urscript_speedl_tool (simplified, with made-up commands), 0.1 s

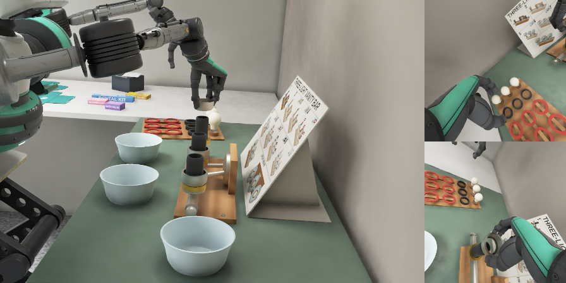R -6 276 1225, 1 100 0, 58 0 82, 48, tips 15 14 124, 24 78 125, 6 77 125, -10 42 56, -22 41 51. L -84 229 1553, 0 100 0, -100 0 8, 55, tips 15 -11 124, 23 -82 125, 7 -81 125, -10 -40 66, -21 -39 59. Base. Camera 457, 2 30 95, 100 -6 0

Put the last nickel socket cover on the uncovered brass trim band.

right: speedl(in_tool([0.003, -0.010, 0.051, 0.00, 0.00, 0.00]), a=5)
right: rq_move(165)
right: set_thumb([0.000, 0.000, 0.000])
right: set_index([0.000, 0.000, 0.000])
right: set_middle([0.000, 0.000, 0.000])
right: set_ring([0.000, 0.000, 0.000])
right: set_little([0.000, 0.000, 0.000])
left: speedl(in_tool([0.000, 0.000, 0.000, 0.00, 0.00, 0.00]), a=5)
left: rq_move(107)
left: set_thumb([0.000, 0.000, 0.000])
left: set_index([0.000, 0.000, 0.000])
left: set_middle([0.000, 0.000, 0.000])
left: set_ring([0.000, 0.000, 0.000])
left: set_little([0.000, 0.000, 0.000])
set_base([0.000, 0.000, 0.00])
